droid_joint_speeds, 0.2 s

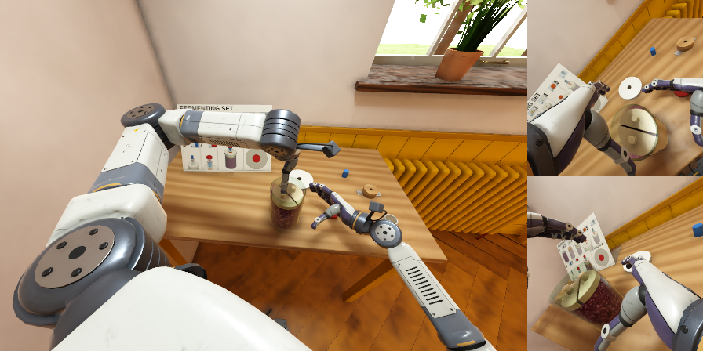R joints 39 20 -56 90 94 -34 25, 497 132 96, -43 85 -31, 89 45 2, 96, tips 15 -36 107, 21 129 108, 4 129 109, -13 130 106, -31 124 84. L joints 88 56 -80 131 58 -97 88, 479 211 203, -1 -1 -100, -95 -30 2, 96, tips 15 32 111, 21 -124 112, 4 -125 113, -12 -125 110, -29 -121 89. Torso joints 662. Base. Head 36 44. Camera 117 48 578, 58 42 -70, 58 -81 0

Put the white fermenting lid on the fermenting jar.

[0.00, 0.00, 0.00, 0.00, 0.01, 0.00, -0.01, 0.00, 0.000, 0.000, 0.000, 0.000, 0.000, 0.000, 0.000, 0.000, 0.000, 0.000, 0.000, 0.000, 0.000, 0.000, 0.000, -0.02, 0.05, 0.09, -0.49, 0.06, 0.62, -1.01, 0.00, 0.000, -0.005, 0.000, 0.005, 0.001, 0.004, 0.000, 0.010, 0.010, 0.000, 0.000, 0.000, 0.000, 0.000, 0.000, 0.000, 0.000, 0.000, 0.00, 0.00, 0.00]
